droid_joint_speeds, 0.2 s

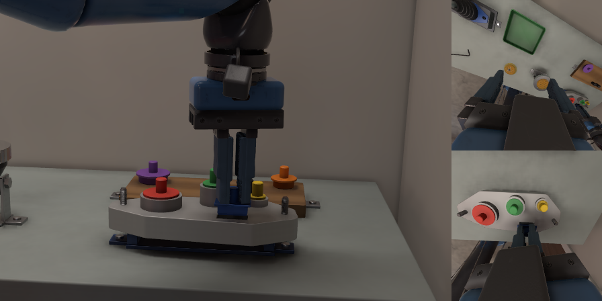R joints 54 -8 99 0 -91 -54, 261 -464 77, 0 0 -100, 0 -100 0, 12. L joints -32 32 80 0 -113 32, 531 -68 273, 0 0 -100, 0 -100 0, 94. Torso joints 831. Camera -465 -317 293, 96 -18 -23, -18 -98 3

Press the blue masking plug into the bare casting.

[0.00, 0.02, -0.14, 0.00, 0.13, 0.00, 1.00, 0.00, 0.00, 0.00, 0.00, 0.00, 0.00, 0.00, 0.000]
